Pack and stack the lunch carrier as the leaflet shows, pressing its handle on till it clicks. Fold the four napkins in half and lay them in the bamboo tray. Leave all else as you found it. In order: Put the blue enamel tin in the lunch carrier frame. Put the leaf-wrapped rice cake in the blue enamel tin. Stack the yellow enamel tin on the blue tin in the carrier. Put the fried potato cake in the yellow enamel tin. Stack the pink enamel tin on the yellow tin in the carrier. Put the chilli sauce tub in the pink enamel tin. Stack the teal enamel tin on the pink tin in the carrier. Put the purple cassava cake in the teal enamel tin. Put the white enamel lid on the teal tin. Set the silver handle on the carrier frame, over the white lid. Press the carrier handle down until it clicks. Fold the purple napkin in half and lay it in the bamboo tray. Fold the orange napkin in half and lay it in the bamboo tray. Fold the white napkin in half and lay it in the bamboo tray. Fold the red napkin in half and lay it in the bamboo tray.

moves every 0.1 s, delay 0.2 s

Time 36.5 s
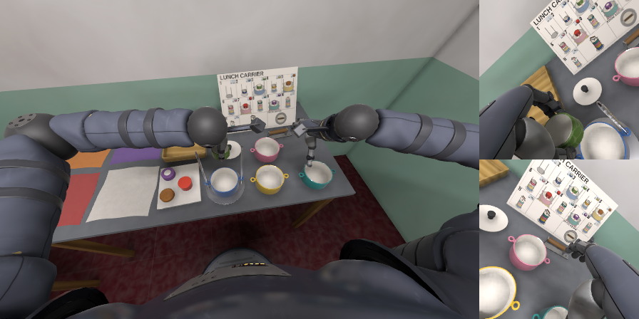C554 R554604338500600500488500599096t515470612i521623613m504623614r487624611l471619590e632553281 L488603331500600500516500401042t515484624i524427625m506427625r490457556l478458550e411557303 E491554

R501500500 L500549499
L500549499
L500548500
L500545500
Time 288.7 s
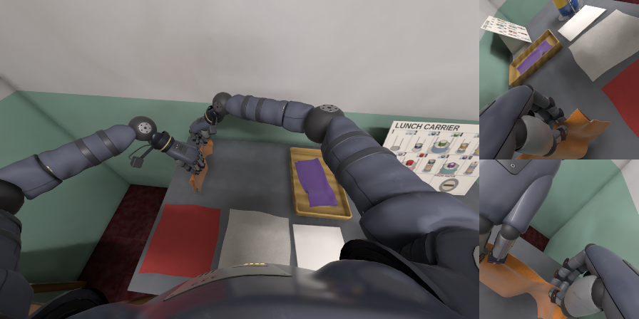C554 R463630365500600500401500513000t517541623i521555625m504555625r488550622l472552609e556569326 L459630330504600500401504513000t516454621i521442625m504442624r488445622l472443609e384572277 E491554

hold
hold
hold
hold
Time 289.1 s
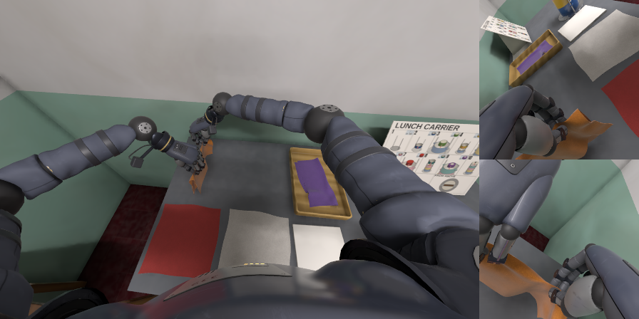C554 R463630365500600500401500513000t517541623i521555625m504555625r488550622l472552609e556569326 L459630330504600500401504513000t516454621i521442625m504442624r488445622l472443609e384572277 E491554

hold
hold
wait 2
Lt501492497
hold
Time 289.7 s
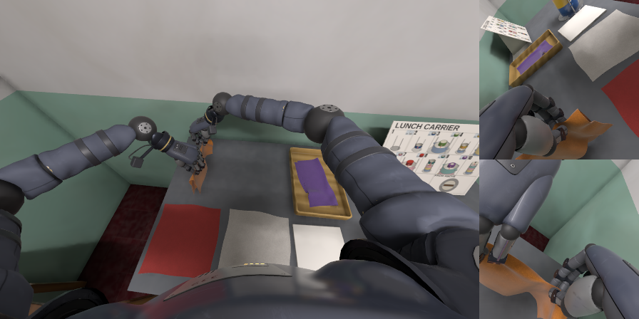C554 R463630365500600500401500513000t517541623i521555625m504555625r488550622l472552609e556569326 L459630330504600500401504513000t516454622i521442625m504442624r488445622l472443609e384572277 E491554

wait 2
Lm500502499
hold
B500500492
B500500476
R502500500 L502499500 B500500457
B500500444
B500500437
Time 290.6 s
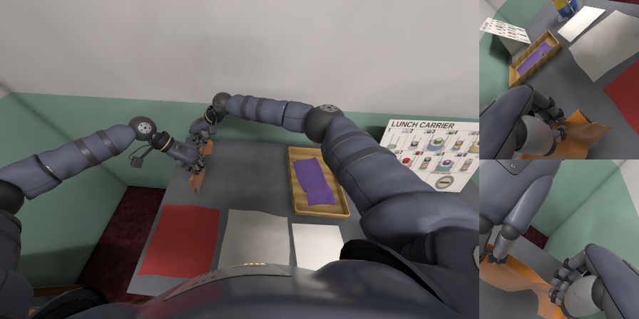C554 R464630365500600500401500513000t517541623i521555625m504555625r488550622l472552609e556569326 L460630330504600500401504513000t515454622i521442625m504443624r488445622l472443609e384572277 E491554

L502500500 B500500438
B500500444
B500500456
B500500472
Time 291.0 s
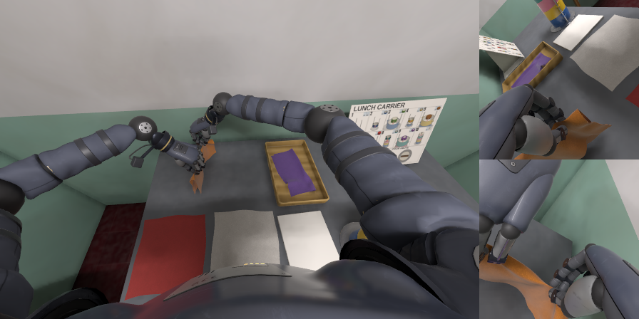C555 R464630365500600500401500513000t516541623i521555625m504555625r488550622l472552609e556569326 L460630330504600500401504513000t515454622i521442625m504443624r488445622l472443609e383572277 E491554

L498500500
R498500499
hold
R499500500 L499500499
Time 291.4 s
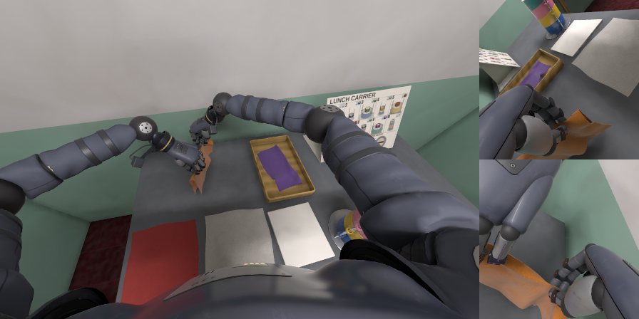C554 R463630365500600500401500513000t516541623i521555625m504555625r488550622l472552609e556569326 L460630330503600500401503513000t515454622i521442625m504443624r488445622l472443609e383572277 E491554

hold
hold
hold
hold
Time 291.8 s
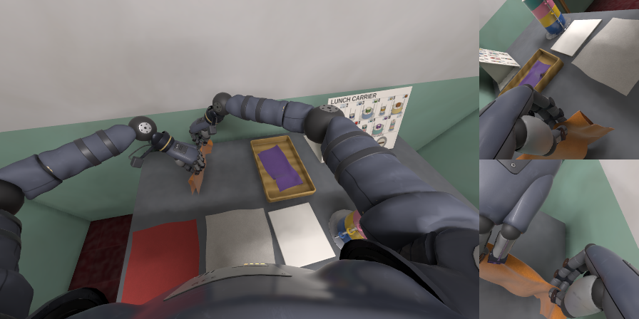C554 R463630365500600500401500513000t516541623i521555625m504555625r488550622l472552609e556569326 L459630330504600500401504513000t515454622i521442625m504443624r488445622l472443609e384572277 E491554

hold
hold
hold
hold
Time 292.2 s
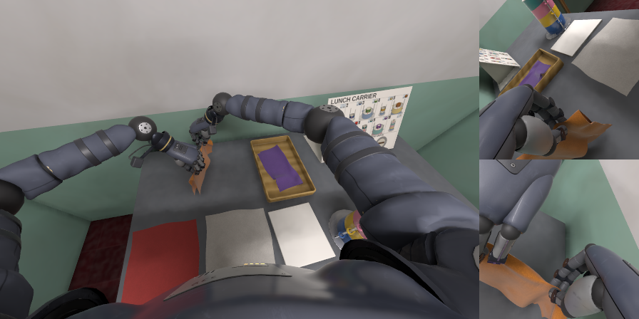C554 R463630365500600500401500513000t516541623i521555625m504555625r488550622l472552609e556569326 L459630330504600500401504513000t515454622i521442625m504443624r488445622l472443609e384572277 E491554

R503499500500499500500 L503499500500499500500
R506498500 L508498500
R512497500500497499500 L515496500501497500500
R518495501500496499500 L521494501501496499500
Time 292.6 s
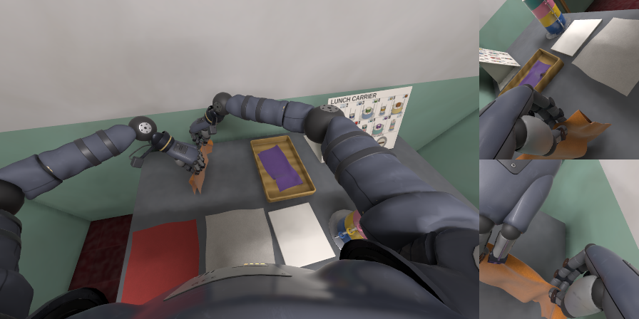C554 R464630365500600500401500512000t516541623i521555625m504555625r488550622l472552609e557569326 L460630330504600500401504512000t515454622i521442625m504443624r488445622l472443609e384572278 E491554

R522493501500495499500 L525492501501495499500
R523493501500494499500 L527492501501495499500
R524493501500494498500 L527492500501495499500
R525494501499494498500 L527492501500495499500e510497512
